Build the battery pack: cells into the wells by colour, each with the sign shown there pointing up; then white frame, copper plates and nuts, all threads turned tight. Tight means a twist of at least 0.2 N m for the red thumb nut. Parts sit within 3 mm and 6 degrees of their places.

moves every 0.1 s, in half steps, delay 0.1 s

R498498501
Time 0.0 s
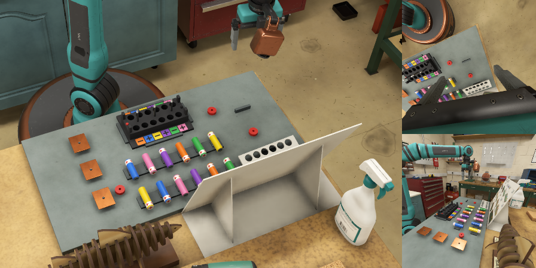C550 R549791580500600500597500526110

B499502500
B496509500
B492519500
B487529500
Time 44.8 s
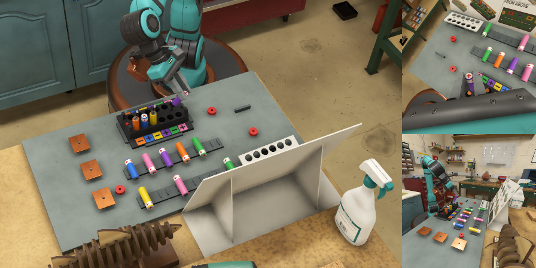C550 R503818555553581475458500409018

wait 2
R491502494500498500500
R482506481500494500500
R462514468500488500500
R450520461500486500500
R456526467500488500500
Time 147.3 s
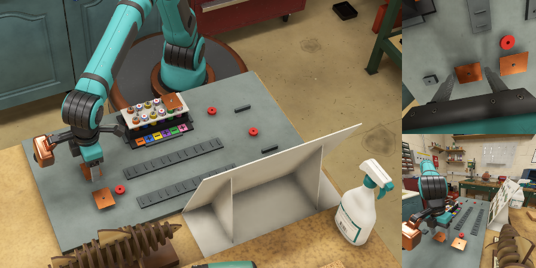C550 R440844510500600500542500409070

R501500502500500500496
hold
R501498502500500500496
hold
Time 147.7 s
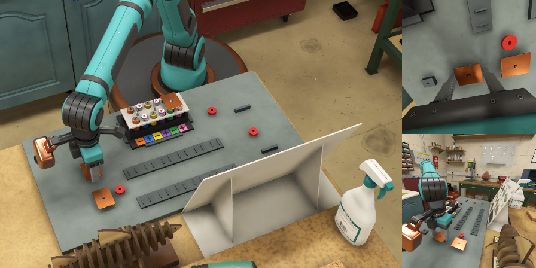C550 R440845510500600500542500409062

R501496502500500500496
hold
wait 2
R506472508
R514446518
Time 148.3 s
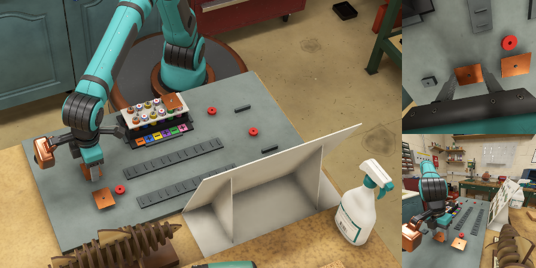C550 R440845510500600500542500409058

R536422539
R557412563
R575414582
R583422594500498500500
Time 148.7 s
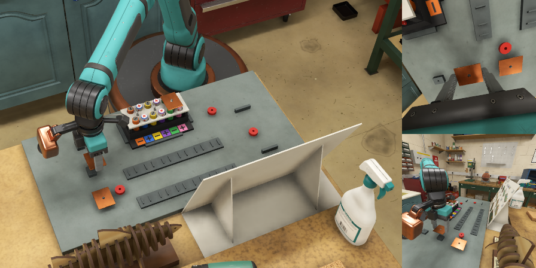C550 R444836514500600500542500409058

R587440599
R591458602
R594476605
R596488607500498500500
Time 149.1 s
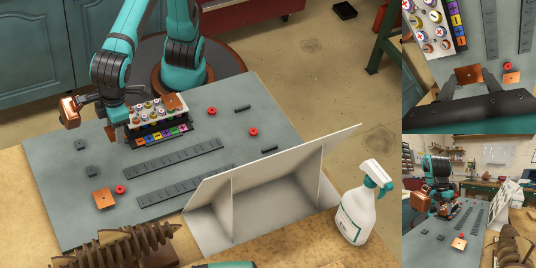C550 R458825529500600500543500410058

R597496610
R594498607
R580502589
R560506568
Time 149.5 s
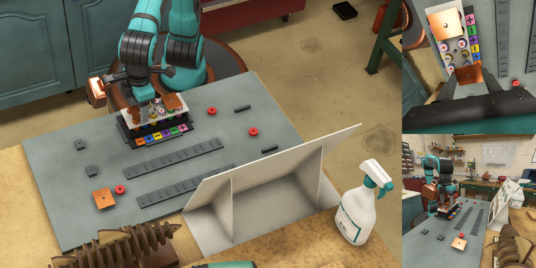C550 R473824546499600500544500410058

R536510539
R518508521
R506504508
hold
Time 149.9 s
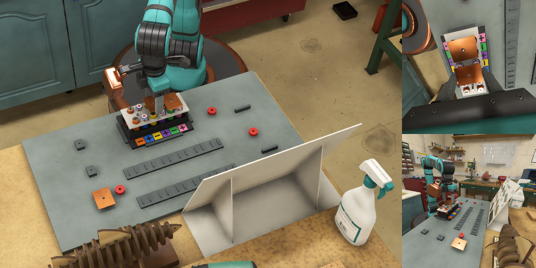C550 R481826555500600500544500410058

hold
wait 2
R501500502
R501502502
R503506503500500502500
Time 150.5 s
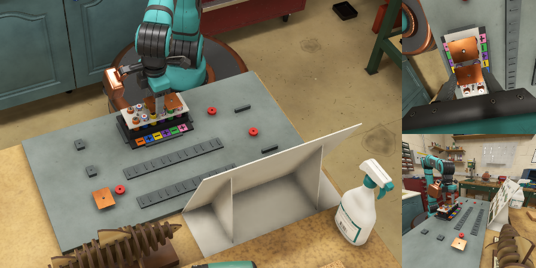C550 R481826555500600500544500410058

R501508502
R501510502
R501510502
R501510502
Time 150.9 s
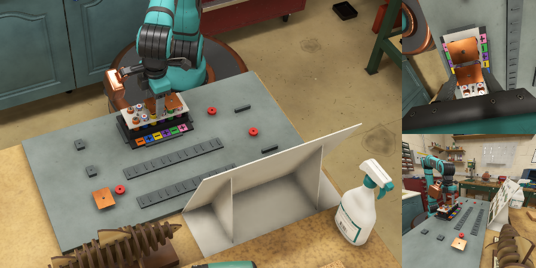C550 R481828555499600500544500410058

R501508502
R500506502
hold
hold
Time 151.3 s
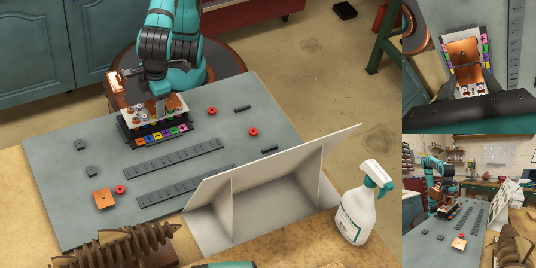C550 R481830555499600500544500410058

R501498502
hold
hold
R500498502
hold
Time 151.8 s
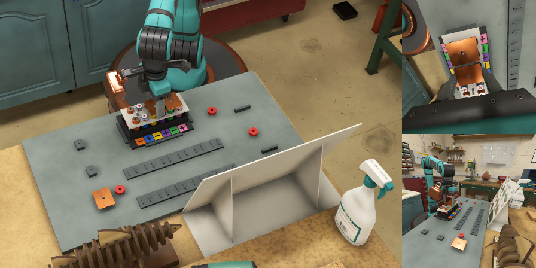C550 R481830555499600500544500410058

hold
R500498502500500500510
R500498502500500500509
hold
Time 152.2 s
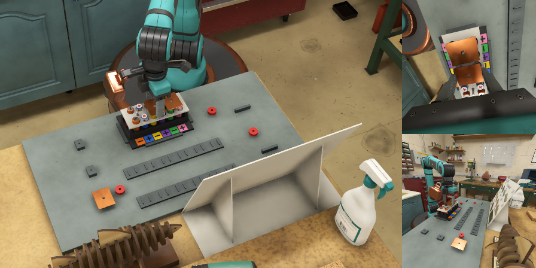C550 R481830555499600500544500410058

hold
R501494502
R501486502
R501474502
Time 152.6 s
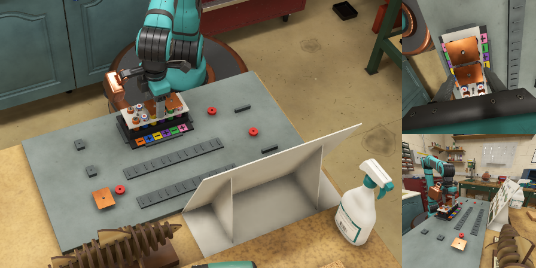C550 R481829555499600500544500410067

R501464502
R499460498
R489468477
R477478449500500500503
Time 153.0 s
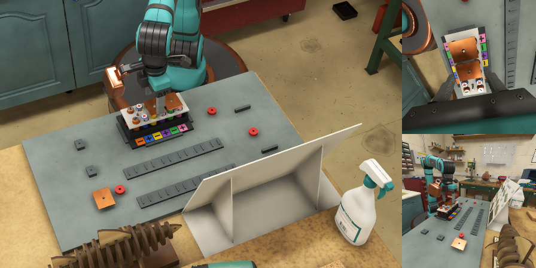C550 R481825555499600500544500410067

R462488417
R453492394
R448492383
R446492380
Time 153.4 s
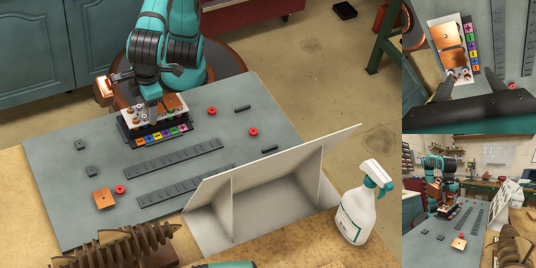C550 R475822541499600500544500410070

R446494380
R446500380498502500500
R446512380
R448524383
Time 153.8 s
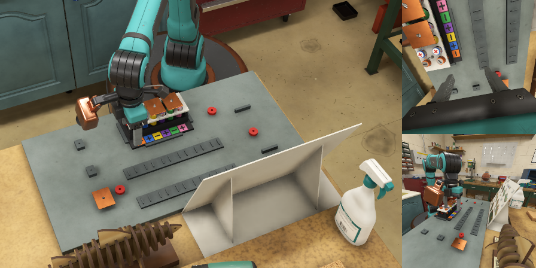C550 R466822521500600500543500410070

R447534385
R449542387
R450546389
R455546397
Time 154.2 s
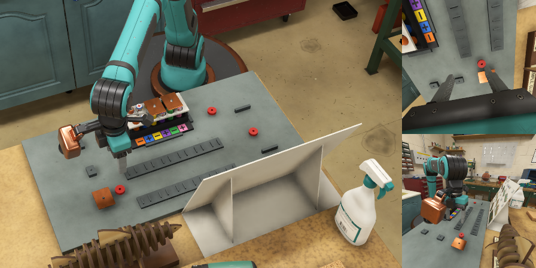C550 R458827505500600500543500410070

R461538413500502500500
R472528436
R484514465
R493504486
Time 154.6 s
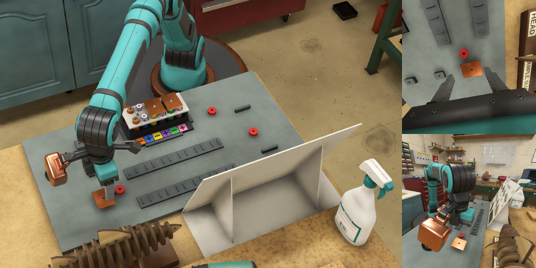C550 R451834488500600500542500409070

hold
hold
hold
R501520502
R501540502
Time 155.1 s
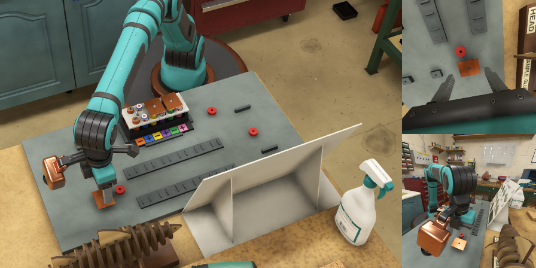C550 R450835487500600500542500409070

R501554502
R501550502
R501534502
R501516502498500500496
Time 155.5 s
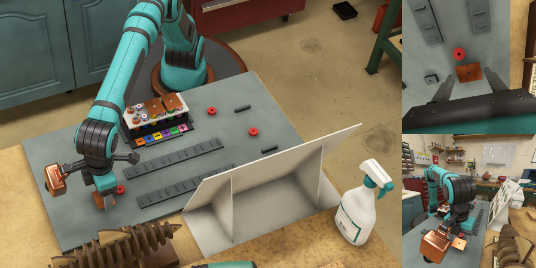C550 R450843487500600500542500409070

R501504502
R501498502500500500496
hold
R501498502500500500496
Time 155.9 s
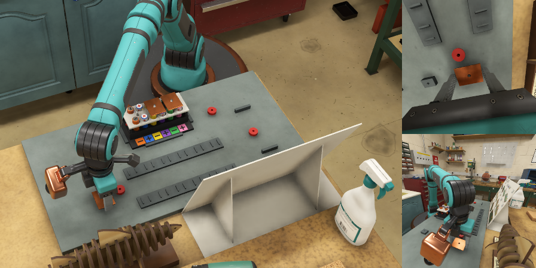C550 R450845487500600500542500409062

hold
R501496502500500500496
hold
hold
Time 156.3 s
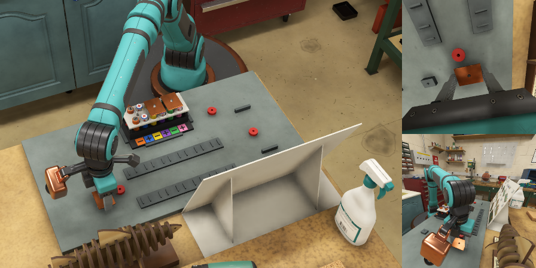C550 R450845487500600500542500409058

hold
hold
R502474509
R506452520
R514430546
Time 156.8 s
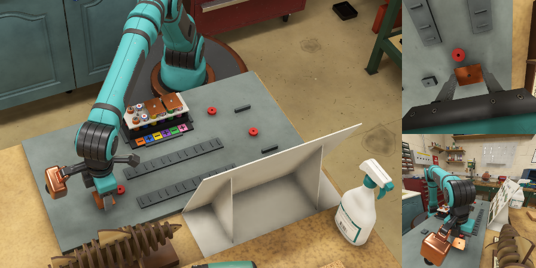C550 R451844487500600500542500409058

R522422573
R529422595
R532424606500498500500
R535436613
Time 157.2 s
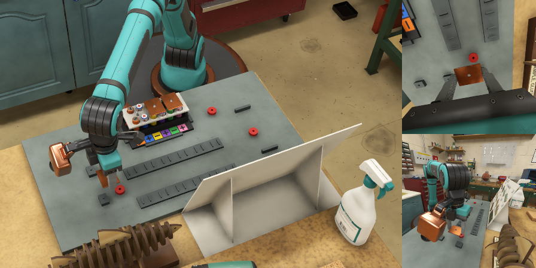C550 R454832498500600500542500409058

R536450617
R537468622
R538480626
R539490629500498500500
